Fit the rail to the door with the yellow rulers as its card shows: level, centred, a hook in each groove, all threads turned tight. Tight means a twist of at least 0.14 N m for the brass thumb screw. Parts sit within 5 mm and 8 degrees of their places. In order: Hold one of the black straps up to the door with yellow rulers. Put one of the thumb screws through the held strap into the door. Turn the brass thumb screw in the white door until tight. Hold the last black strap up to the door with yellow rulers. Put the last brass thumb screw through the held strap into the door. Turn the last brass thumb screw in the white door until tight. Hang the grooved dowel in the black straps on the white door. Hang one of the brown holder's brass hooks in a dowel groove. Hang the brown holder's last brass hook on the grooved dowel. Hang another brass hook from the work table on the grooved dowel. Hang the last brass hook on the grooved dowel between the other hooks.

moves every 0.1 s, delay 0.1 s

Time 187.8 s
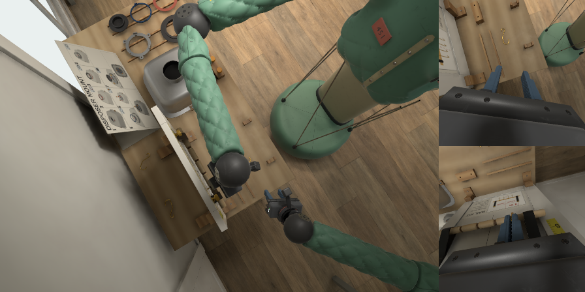C581 R500734254482598489551500414003e480709379 L549772246480584550598521503042e680718180

R507498505492500513500
R506501505491500515500e498499507
R505503505491500516500
R505505504490500516500
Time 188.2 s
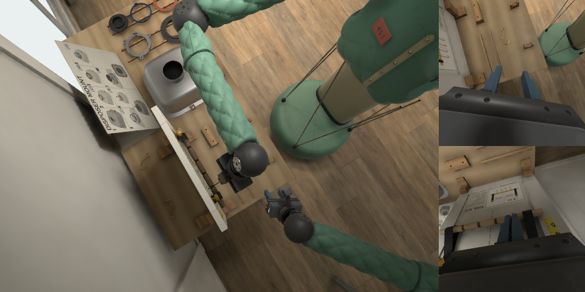C581 R502733255464591479551500414003e479708383 L549772246480584550598521503042e680718180

R505506503490500516500
R503506504490500516500
R503506503490500517500
R503506503490500517500e501505502
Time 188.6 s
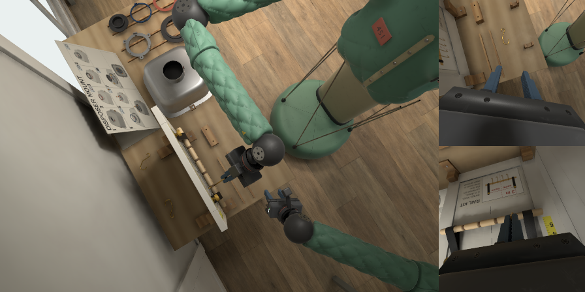C581 R504737256442574465551500414003e479711387 L549772246480584550598521503042e680718180

R503507503490500516500e501504502
R501507502490500516500
R501507502491500516500
R501507501491500517500
